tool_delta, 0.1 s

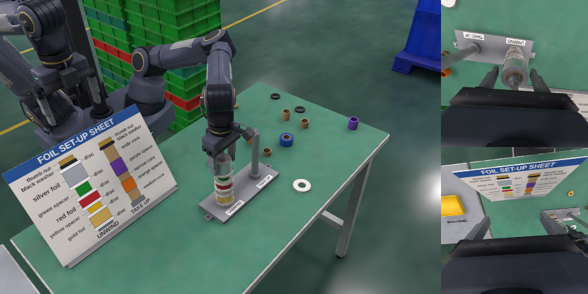R -371 485 749, 0 100 0, 68 0 73, 110. L -25 726 802, 0 100 0, -65 0 -76, 68. Base. Camera 1699, -3 64 77, 100 4 0

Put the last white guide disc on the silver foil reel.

R500500500500500500500 L514497490500506501500 B500500500
